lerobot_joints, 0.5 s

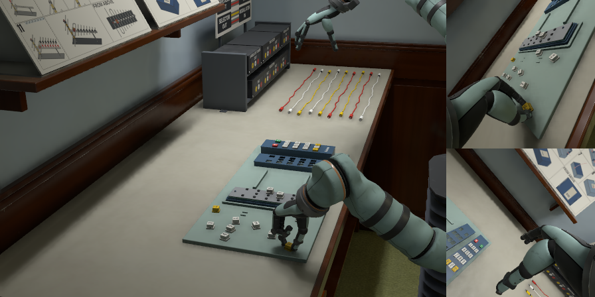R joints 127 70 -81 113 -123 98 -138, 517 -135 1095, 0 0 -100, 100 0 0, 81, tips 13 -10 103, 18 89 104, 3 90 105. L joints 18 39 31 109 95 -113 14, 473 436 825, 3 -2 -100, -93 37 -4, 4, tips 13 -27 104, 13 -50 105, 5 -37 62. Torso joints 162. Base. Camera 284 1442 1429, 28 -89 -37, -96 -30 -2
{"right_j1.pos": 127.3, "right_j2.pos": 70.5, "right_j3.pos": -80.9, "right_j4.pos": 113.0, "right_j5.pos": -123.2, "right_j6.pos": 98.2, "right_j7.pos": -137.9, "right_grip.pos": 100, "right_thumb_x.pos": 12.6, "right_thumb_y.pos": -10.3, "right_thumb_z.pos": 103.3, "right_index_x.pos": 17.8, "right_index_y.pos": 89.0, "right_index_z.pos": 104.3, "right_middle_x.pos": 3.4, "right_middle_y.pos": 89.6, "right_middle_z.pos": 105.3, "left_j1.pos": 18.3, "left_j2.pos": 38.9, "left_j3.pos": 31.2, "left_j4.pos": 108.8, "left_j5.pos": 94.5, "left_j6.pos": -113.1, "left_j7.pos": 13.9, "left_grip.pos": 5, "left_thumb_x.pos": 12.6, "left_thumb_y.pos": -26.8, "left_thumb_z.pos": 104.4, "left_index_x.pos": 13.2, "left_index_y.pos": -50.0, "left_index_z.pos": 105.0, "left_middle_x.pos": 5.2, "left_middle_y.pos": -36.8, "left_middle_z.pos": 61.7, "t1.pos": 161.9, "forward.pos": 0.0, "left.pos": 0.0, "turn_left.pos": 0.0}

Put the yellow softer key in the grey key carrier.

{"right_j1.pos": 127.2, "right_j2.pos": 70.5, "right_j3.pos": -80.9, "right_j4.pos": 113.0, "right_j5.pos": -123.2, "right_j6.pos": 98.1, "right_j7.pos": -138.0, "right_grip.pos": 100, "right_thumb_x.pos": 12.6, "right_thumb_y.pos": -10.3, "right_thumb_z.pos": 103.3, "right_index_x.pos": 17.8, "right_index_y.pos": 89.0, "right_index_z.pos": 104.3, "right_middle_x.pos": 3.4, "right_middle_y.pos": 89.6, "right_middle_z.pos": 105.3, "left_j1.pos": 21.7, "left_j2.pos": 43.7, "left_j3.pos": 24.1, "left_j4.pos": 117.3, "left_j5.pos": 93.6, "left_j6.pos": -115.4, "left_j7.pos": 33.8, "left_grip.pos": 0, "left_thumb_x.pos": 13.4, "left_thumb_y.pos": -32.7, "left_thumb_z.pos": 103.4, "left_index_x.pos": 13.9, "left_index_y.pos": -46.1, "left_index_z.pos": 103.7, "left_middle_x.pos": 5.2, "left_middle_y.pos": -36.8, "left_middle_z.pos": 57.6, "t1.pos": 162.1, "forward.pos": 0.0, "left.pos": -0.2, "turn_left.pos": 0.0}
